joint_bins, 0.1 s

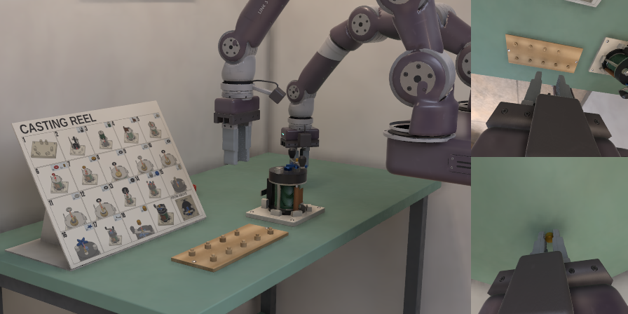R joints 6 58 22 60 0 41 -147, 560 -241 890, 0 0 -100, 64 77 0, 16. L joints 12 15 30 100 -1 35 -12, 416 264 1037, -1 1 -100, -1 -100 -1, 32. Torso joints 797. Base. Camera -415 1456 1348, 56 -80 -21, -82 -58 1

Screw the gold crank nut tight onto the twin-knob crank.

122 111 132 142 128 126 123 32 128 128 128 128 128 128 128 86 128 128 128 128
